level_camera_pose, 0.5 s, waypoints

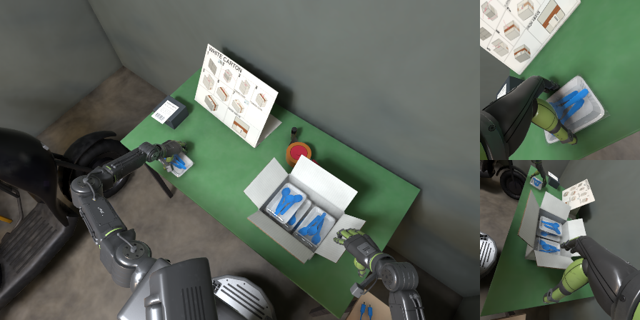R 265 1043 197, -1 100 1, -45 -1 89, 96, tips 15 -15 122, 21 106 124, 4 109 124, -13 109 120, -28 107 100. L -381 1291 684, -14 99 3, -68 -7 -73, 96, tips 15 17 121, 21 -105 124, 4 -110 124, -13 -110 120, -28 -106 101. Base. Camera 1311, -6 89 46, 100 7 0
R566761299499600501455499589096t500500500i500500500m500500500r500500500l500500500 L405823421486599503432493427096t500500500i500500500m500500500r500500500l500500500 B500500500

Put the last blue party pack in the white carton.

Ri500502498l500500501 L405823421486599503432493427089t500492502i500505502m500501499r500508502l500504503
